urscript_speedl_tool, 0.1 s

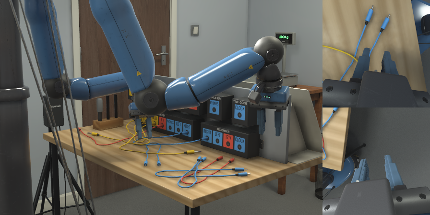R 298 288 1192, 12 97 23, 89 0 -45, 34. L -61 414 1614, 10 91 -40, -97 0 -26, 27. Base. Camera 500, 0 19 98, 100 0 0

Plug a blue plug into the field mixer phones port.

speedl(in_tool([0.000, 0.000, 0.000, 0.00, 0.00, 0.00]), a=5) # right
rq_move(163) # right
speedl(in_tool([0.107, 0.001, 0.094, -0.29, 0.03, 0.63]), a=5) # left
rq_move(183) # left
set_base([0.000, 0.000, 0.00])
